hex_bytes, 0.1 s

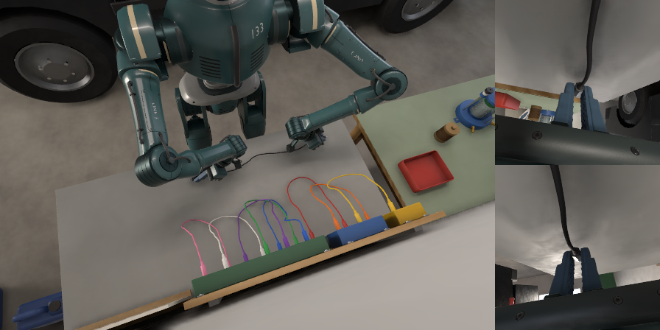R -133 931 343, -66 71 -25, 36 0 -93, 11. L 345 932 521, 66 71 25, -33 -2 94, 11. Base. Camera 1760, 5 92 39, 100 -5 0

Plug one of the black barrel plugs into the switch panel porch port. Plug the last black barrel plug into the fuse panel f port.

7AC84D7C57937F7778FED8097B076085B80385DFEF800800800
